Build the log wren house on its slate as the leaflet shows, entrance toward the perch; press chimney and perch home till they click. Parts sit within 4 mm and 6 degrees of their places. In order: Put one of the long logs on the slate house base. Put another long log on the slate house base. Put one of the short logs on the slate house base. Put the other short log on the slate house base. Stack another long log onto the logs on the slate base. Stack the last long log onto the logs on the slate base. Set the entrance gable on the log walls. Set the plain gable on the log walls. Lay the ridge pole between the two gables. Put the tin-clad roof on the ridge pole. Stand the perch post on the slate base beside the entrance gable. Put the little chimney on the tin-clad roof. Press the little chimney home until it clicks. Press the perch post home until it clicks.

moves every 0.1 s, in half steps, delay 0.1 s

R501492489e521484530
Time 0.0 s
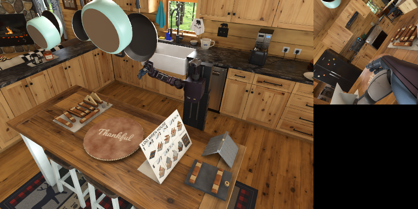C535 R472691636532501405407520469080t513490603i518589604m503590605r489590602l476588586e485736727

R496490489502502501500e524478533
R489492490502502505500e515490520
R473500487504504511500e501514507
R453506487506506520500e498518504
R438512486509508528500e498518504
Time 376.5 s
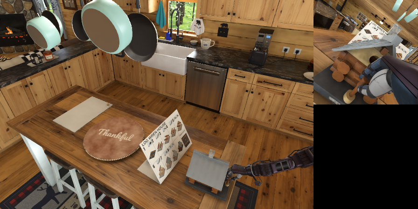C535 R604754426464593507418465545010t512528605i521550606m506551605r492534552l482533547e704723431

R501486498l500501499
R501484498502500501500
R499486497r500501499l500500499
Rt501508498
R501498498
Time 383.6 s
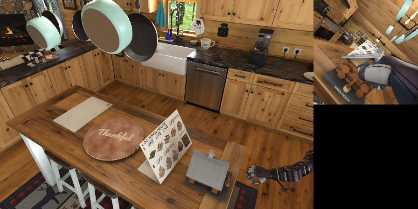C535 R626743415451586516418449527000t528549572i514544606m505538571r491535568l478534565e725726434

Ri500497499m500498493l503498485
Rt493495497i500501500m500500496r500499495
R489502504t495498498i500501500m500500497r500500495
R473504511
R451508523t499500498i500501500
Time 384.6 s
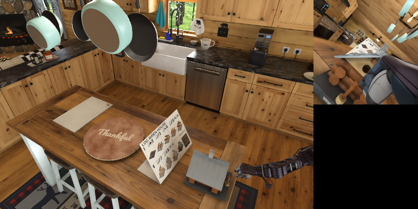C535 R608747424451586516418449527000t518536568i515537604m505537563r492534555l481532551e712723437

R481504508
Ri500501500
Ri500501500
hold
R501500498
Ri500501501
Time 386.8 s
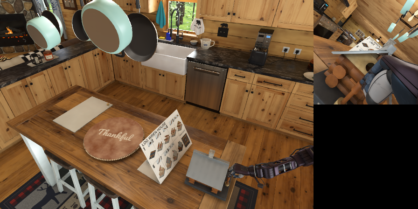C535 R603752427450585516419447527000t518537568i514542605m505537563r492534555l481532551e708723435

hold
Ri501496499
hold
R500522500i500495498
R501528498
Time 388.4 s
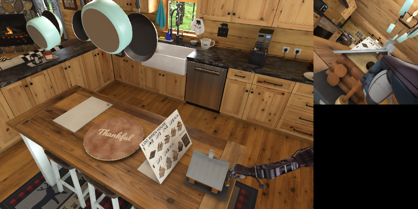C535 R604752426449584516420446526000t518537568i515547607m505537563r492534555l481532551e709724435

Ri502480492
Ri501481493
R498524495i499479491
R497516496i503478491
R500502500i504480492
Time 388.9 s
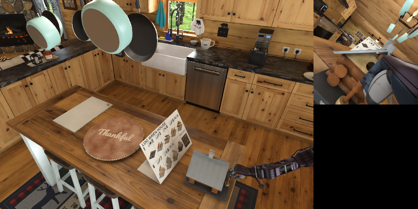C535 R604752426449585516420447527000t518537568i514544606m505537563r492534555l481532551e709723435

R500490500i505479491
R506480496
R513476491
R514478489i500501500
Ri499506503
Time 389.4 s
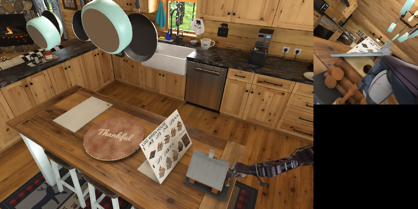C535 R605748426451586516419448527000t518535568i516532601m505537563r492534555l481532551e710723437

Ri499508503
Ri499504502
Ri499503501
R503500499
R507510508
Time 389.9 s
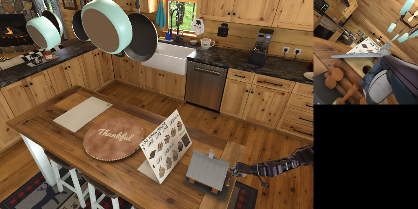C535 R606748426451586516418449527000t518537567i515538604m505537563r492534555l481532551e710723437

R511520519e512498517
R508526515
R502526505
R492516494
R486506491
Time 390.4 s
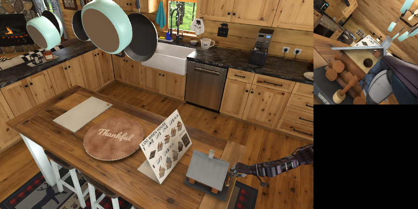C535 R607753429451586516418449527000t518537567i515538604m505537563r492534555l481532551e712723438

R488500492
Ri500501501
hold
Ri500503501
Ri499505502
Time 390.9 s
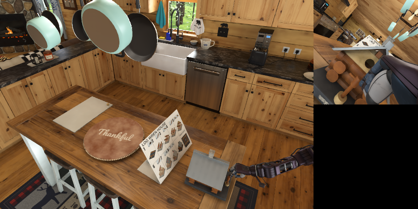C535 R606753428451586516419448527000t518537567i515536603m505537563r492534555l481532551e710723437

R503500495i499505502
R512498488
R529488481i499506502
R552474469
R573462462i500501500
R583452455i500498499e561504502
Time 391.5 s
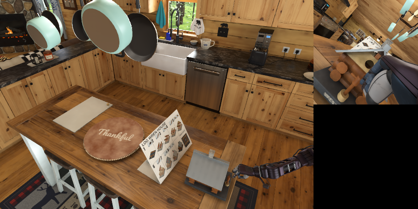C535 R611751424451586516418449527000t518537567i514542605m505537563r492534555l481532551e715724437

R586450454e558502499
R584448453i500498500e558502494
R572454459e550504488
R557466467e538502489
R536478480
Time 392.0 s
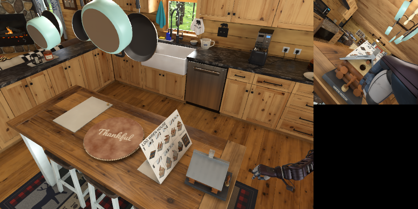C535 R633737413451586515419448527000t518537567i514540604m505537563r492534555l481532551e731725435

R517490488
hold
Ri500501500
hold
hold
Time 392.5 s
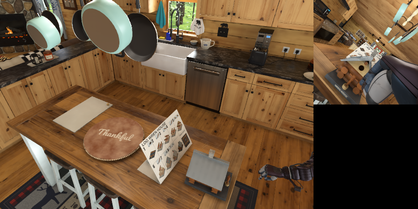C535 R636736411451586516419449527000t518537567i515540604m505537563r492534555l481532551e733725434

hold
hold
hold
hold
hold
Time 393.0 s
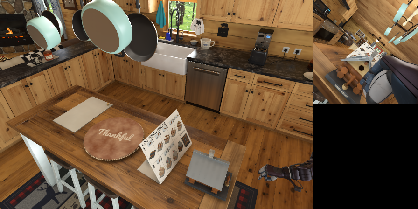C535 R636735411451586516419449527000t518537567i515541604m505537563r492534555l481532551e733725434

hold
hold
hold
hold
hold
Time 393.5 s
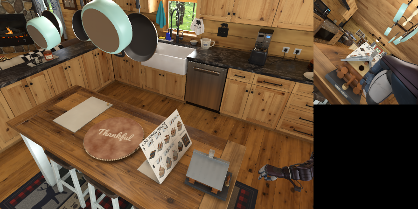C535 R636735411451586516419449527000t518537567i515541604m505537563r492534555l481532551e733725434

done
